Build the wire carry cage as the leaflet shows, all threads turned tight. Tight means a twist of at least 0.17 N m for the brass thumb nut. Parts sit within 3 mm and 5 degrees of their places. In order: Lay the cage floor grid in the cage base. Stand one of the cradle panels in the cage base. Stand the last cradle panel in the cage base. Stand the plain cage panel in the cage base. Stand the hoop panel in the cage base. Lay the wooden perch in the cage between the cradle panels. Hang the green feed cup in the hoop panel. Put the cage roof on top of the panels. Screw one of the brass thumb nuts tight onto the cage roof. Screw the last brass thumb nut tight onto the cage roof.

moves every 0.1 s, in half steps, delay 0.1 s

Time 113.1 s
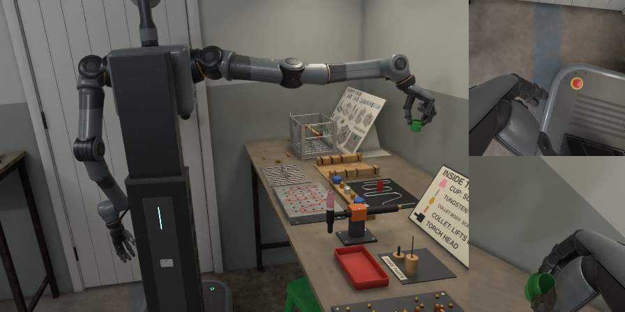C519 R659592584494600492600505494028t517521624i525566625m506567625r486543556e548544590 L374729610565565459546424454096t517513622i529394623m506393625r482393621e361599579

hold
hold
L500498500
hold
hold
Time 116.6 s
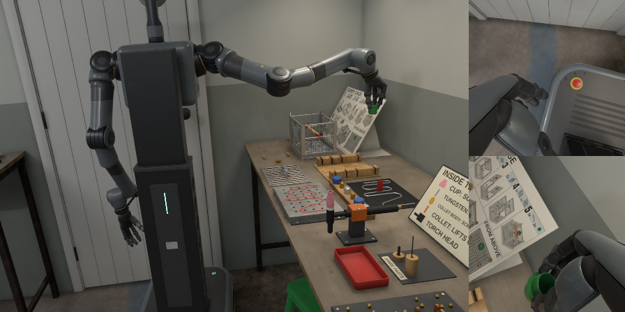C519 R637589645501600495571503570028t517521624i525566625m506567625r486543556e537555602 L374728640565565459546424454096t517513622i529394623m506393625r482393621e361598609

R465502549503462501500
R465504549502462499500
R465504549502462499500
R465502549502464499500e504500505
R465502549502464499500
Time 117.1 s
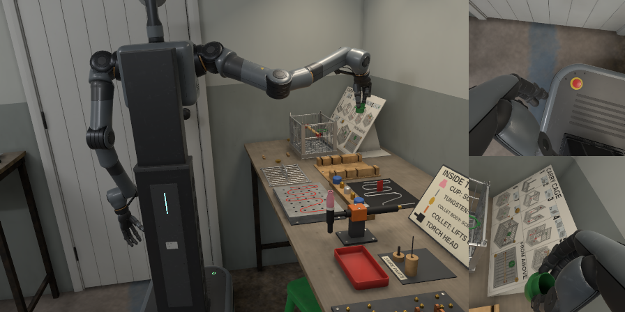C519 R628590659503600497542502591028t517521624i525566625m506567625r486543556e537556604 L374728640565565459546424454096t517513622i529394623m506393625r482393621e361598609

R465502549502462499500
R465502549500462500500
R465502549499462498500
R465502549499462498500
R465502549502464499500
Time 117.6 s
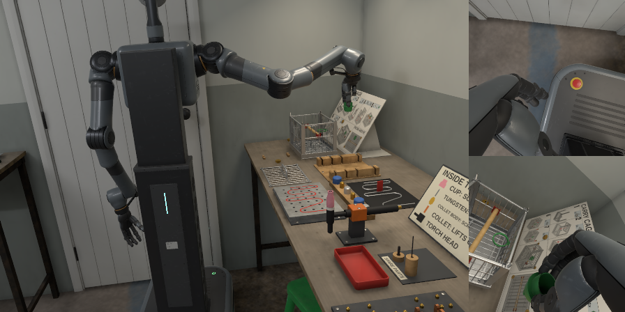C519 R619591670506600498511501599028t517521624i525566625m506567625r486543556e539557607 L374728640565565459546424454096t517513622i529394623m506393625r482393621e361598609

R465502549502464499500
R465502549499462498500
R465504549497462499500
R467502550499464498500
R467502548499464498500
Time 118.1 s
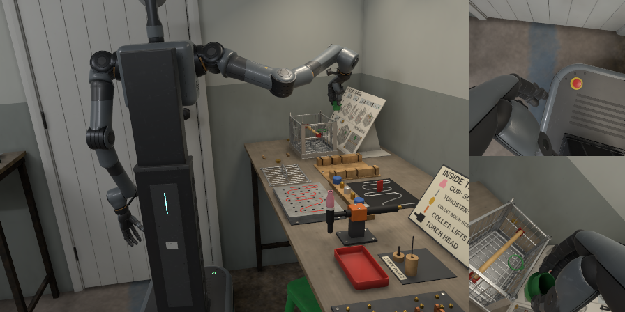C519 R609592685508600500473502596028t517521624i525566625m506567625r486543556e542557614 L374728640565565459546424454096t517513622i529394623m506393625r482393621e361598609

R465504549499462498500
R465504549499462498500e513488529
R465508549499464498500
R464520547499464496500
R468532546497466497500
